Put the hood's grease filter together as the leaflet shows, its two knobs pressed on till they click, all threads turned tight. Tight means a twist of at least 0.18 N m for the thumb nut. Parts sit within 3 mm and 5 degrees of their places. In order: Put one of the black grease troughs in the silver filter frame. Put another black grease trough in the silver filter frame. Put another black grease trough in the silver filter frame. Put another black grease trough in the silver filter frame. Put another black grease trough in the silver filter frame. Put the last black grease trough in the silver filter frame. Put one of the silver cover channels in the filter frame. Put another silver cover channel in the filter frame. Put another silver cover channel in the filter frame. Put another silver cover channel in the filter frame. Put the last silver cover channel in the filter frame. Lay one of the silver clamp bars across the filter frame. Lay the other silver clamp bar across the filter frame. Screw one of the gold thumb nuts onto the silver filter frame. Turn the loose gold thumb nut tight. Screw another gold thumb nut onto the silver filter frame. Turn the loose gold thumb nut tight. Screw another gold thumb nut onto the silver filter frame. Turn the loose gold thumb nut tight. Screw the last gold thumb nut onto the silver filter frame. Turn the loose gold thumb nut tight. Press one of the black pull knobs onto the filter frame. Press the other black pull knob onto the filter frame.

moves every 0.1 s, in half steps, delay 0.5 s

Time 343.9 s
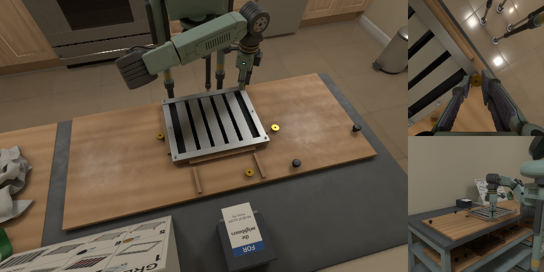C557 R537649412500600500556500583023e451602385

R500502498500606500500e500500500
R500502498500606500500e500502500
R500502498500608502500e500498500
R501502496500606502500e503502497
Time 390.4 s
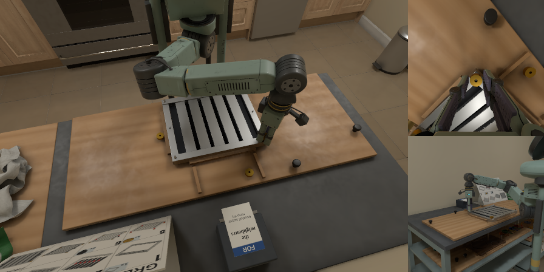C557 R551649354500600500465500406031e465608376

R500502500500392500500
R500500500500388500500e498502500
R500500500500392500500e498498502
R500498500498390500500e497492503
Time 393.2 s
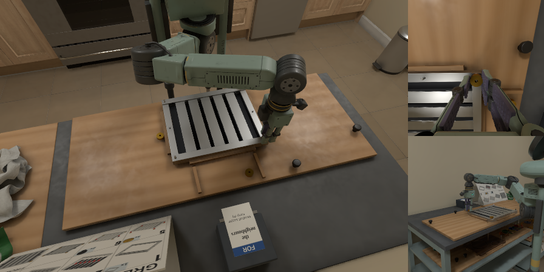C557 R551649355500600500502500400024e465600379

R498498500500610500500e500506498
R498498500500612500500e500498502
R498498500500612500500e501506496
R498498500502608500500e502496500
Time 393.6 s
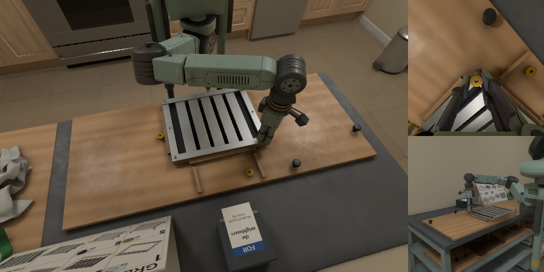C557 R551649355500600500429500430024e465600380

R498498500502608500500e502496500
R498498500500610502500e502498500
R498498502500608502500e501492504
R498498502502608500500e500498502
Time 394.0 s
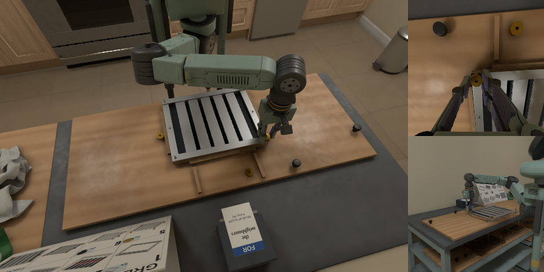C557 R551649354501600500400501504024e465601379

R498498502502602500500
R498498502502564500500e501490504
R500498502500524500500
hold
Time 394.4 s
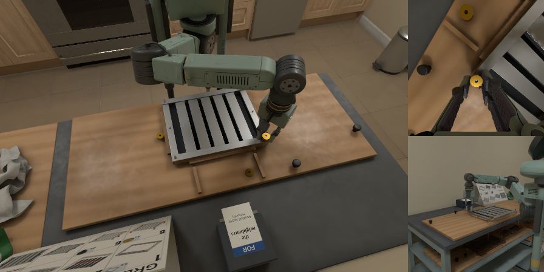C557 R551649354501600500427501568024e465600379

hold
R500498502500454502510
R500498502500410502507
R500498500500394500500
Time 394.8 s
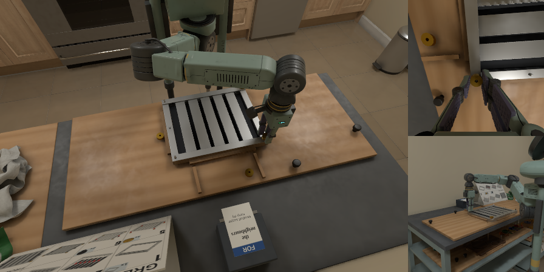C557 R551649354501600500485500599024e465598380

R500500500500394500500
R500502500500394500500e504540482
R500502500500392500500
R500500500500392500500e501516494
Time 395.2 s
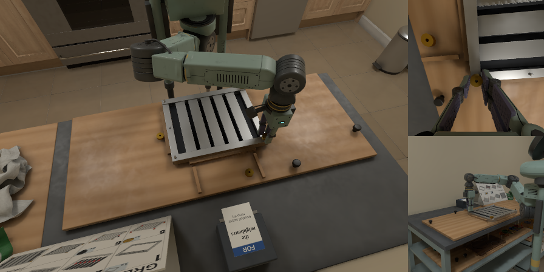C557 R551649355500600500466500594028e465601379

R500500500500392500500e502500500
R500498500500394500500e500500500
R500500500500392500500e500494502
R500500500498394500500
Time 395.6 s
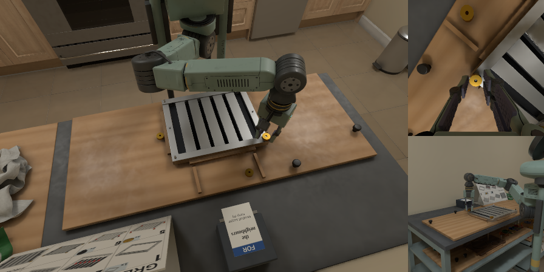C557 R551649354501600500409500542031e465609376

R500500500498392500500e500500500
R500502500500392500500e500496502
R500500500500394500500
R500500500500396500500e500498500
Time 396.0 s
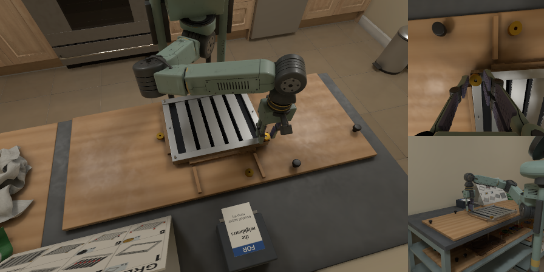C557 R551649354500600500406500465031e465609376

R500500500500394500500
R500498500500394500500e500504498
R500502500500392500500e500496502
R500500500498394500500
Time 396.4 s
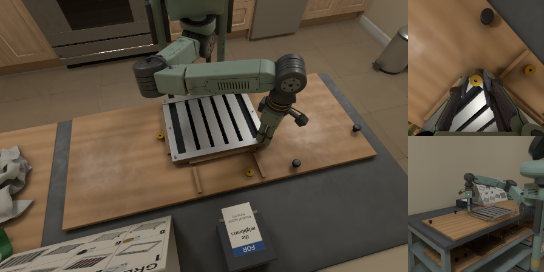C557 R551649354500600500460500408031e465610376

R500498500500392500500e499490504
R500500500500392500500
R500500500500396500500e500504498
R500502500500394500500e500496502
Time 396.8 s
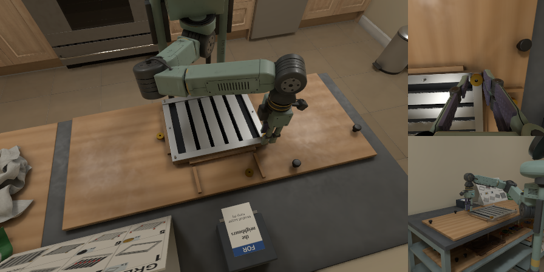C557 R551649354500600500537500407031e466609376

R500500500498394500500
R500498500500392500500e500500500
R500500500500394500500e500494502
R500500500500392500500
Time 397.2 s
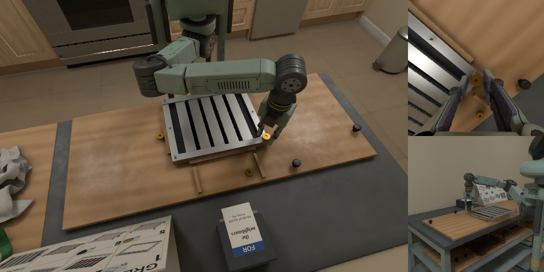C557 R551649355500600500592500461031e466610375

R500500500500406500489
R500500498500482500500
R500500500500560500500
R500500500500600500500
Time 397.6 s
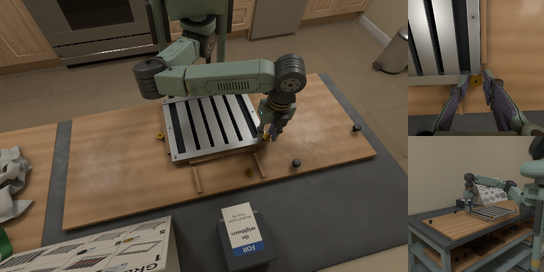C557 R551649354500600500593500538031e465609376

R500500500500608500500
R500500500500606500500e497460516
R500500500500606500500
R500500500500606500500
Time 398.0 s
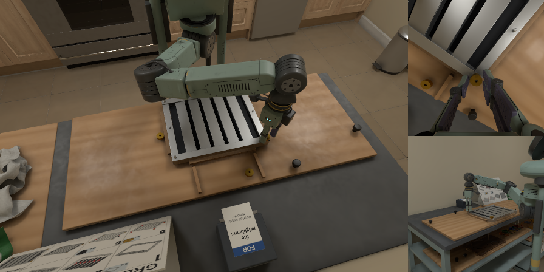C557 R551649354500600500568500573027e466611375

R500500500500606500500e501490504
R500500498500606500500
R500500498500606500500e503506497
R500500498500608500500
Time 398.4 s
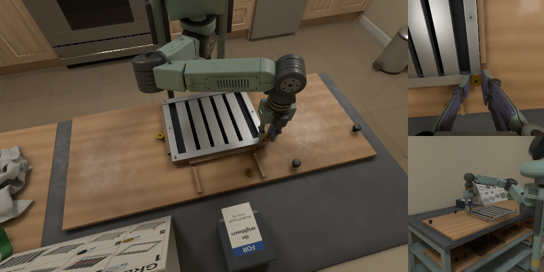C557 R551649355500600500600500496023e465602379

R498500500500606500500e500500500
R498500500500608500500e500502498
R498500500502606500500e500496502
R498500500502606500500e502500500
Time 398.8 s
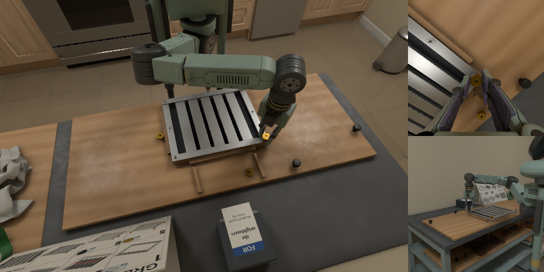C557 R551649355500600500575500434023e465600380

R498500500500608502500e502500500
R498500500500608502500e501506496
R498500500500608500500
R498498500502608500500e500500500
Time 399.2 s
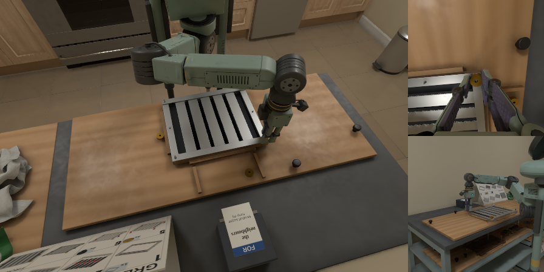C557 R551649355501600500495500400023e465600380

R498498500502608500500e500500500
R498498502502604500500e501508496
R498498502500608500500e502498500
R498498502500606500500e502498500
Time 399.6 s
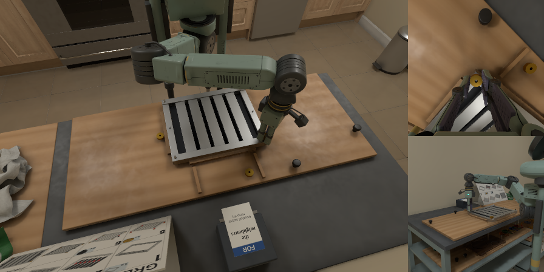C557 R551649354500600500425500433023e465600380

R498498502502608500500e502498500
R500498502502604500500e500504498
R500498502502606500500e502502498
R500498502502606500500
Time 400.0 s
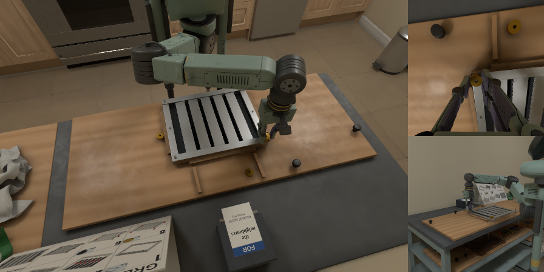C557 R551649354501600500400501507023e465601379

R500498502502600500500
R500498502500562502500
hold
hold
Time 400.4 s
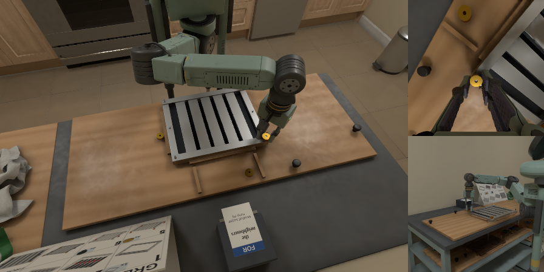C557 R551649354501600500435501576023e464601379

hold
R500498500500456500510e499524487
R500498500500412500507
R500500500502396500500
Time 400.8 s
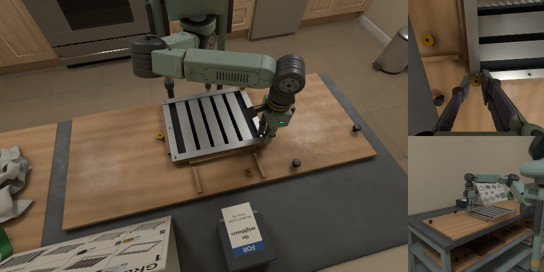C557 R551649354500600500487500599023e465596382

R500502500500398500500
R500502500500396500500
R500500500500394500500
R500500500500394500500
